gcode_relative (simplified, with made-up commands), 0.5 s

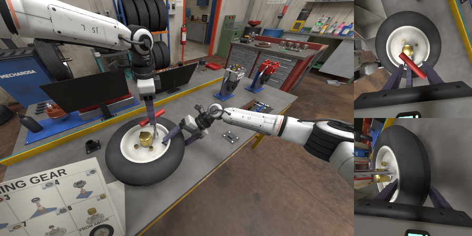R 497 18 877, -9 70 -71, 9 -71 -70, 94. L 511 101 1047, 0 1 -100, 98 22 0, 66. Base. Head 0 43. Camera 153 0 1366, 73 0 -68, 0 -100 0

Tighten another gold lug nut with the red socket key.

T1 G91 G1 X0.0 Y0.0 Z0.0 A0.0 B0.0 C0.0 S84.1
T2 G91 G1 X0.4 Y0.0 Z-15.1 A0.0 B0.6 C-28.6 S15.5
